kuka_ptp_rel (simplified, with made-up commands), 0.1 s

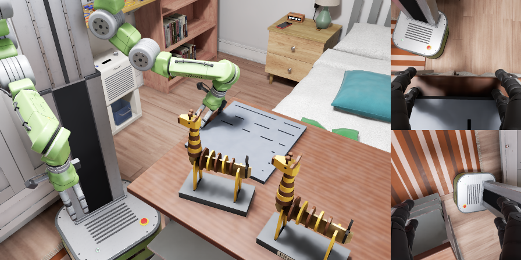R joints 3 -36 94 31 136 126 -48, 388 -194 93, -23 0 -97, -97 1 23, 126, tips 18 -74 147, 18 74 147, -18 74 147, -18 -74 147. L joints 38 -21 58 53 43 -137 -62, 290 425 21, -34 -9 -94, -25 97 0, 125, tips 19 70 147, 18 -71 147, -18 -71 147, -18 71 147. Torso joints 806. Base. Camera 1160 -315 855, -62 48 -62, 63 78 -3

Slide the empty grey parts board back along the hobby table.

R: PTP_REL {A1 0.03, A2 -0.11, A3 0.06, A4 0.06, A5 0.01, A6 -0.01, A7 -0.02}
L: PTP_REL {A1 -0.32, A2 1.47, A3 -1.10, A4 0.10, A5 -0.65, A6 2.15, A7 -0.96}
